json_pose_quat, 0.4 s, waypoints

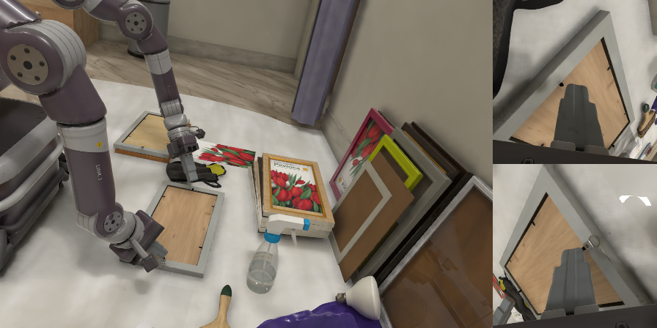R 510 -92 57, 43 49 -76, -50 -57 -65, 0. L 550 235 58, 42 -51 -75, 47 -58 66, 0. Camera 581 -726 655, 11 87 -48, 98 -3 18
{"right": {"position": [0.510, -0.092, 0.057], "rotation": [0.326, -0.877, 0.330, -0.125], "gripper": 0.000}, "left": {"position": [0.550, 0.235, 0.058], "rotation": [0.335, 0.880, 0.314, 0.120], "gripper": 0.000}}

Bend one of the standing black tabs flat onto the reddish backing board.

{"right": {"position": [0.510, -0.092, 0.056], "rotation": [0.328, -0.876, 0.331, -0.122]}, "left": {"position": [0.551, 0.234, 0.057]}}
